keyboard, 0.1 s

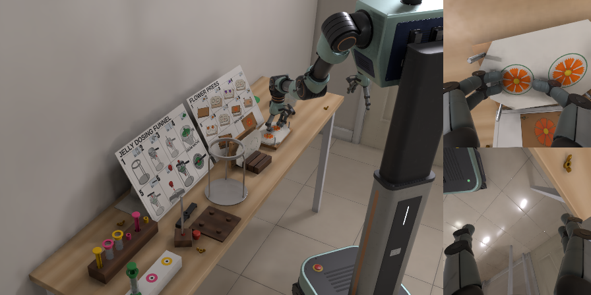R 672 1118 2093, 3 100 6, -31 -5 95, 126, tips 0 -81 142, 12 79 144, -12 79 144. L 263 1201 1951, 1 100 0, -68 0 -73, 44, tips 0 31 130, 12 -29 130, -12 -30 131. Base. Camera 1229, 0 56 83, 100 -1 0

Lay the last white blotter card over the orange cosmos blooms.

L> z2
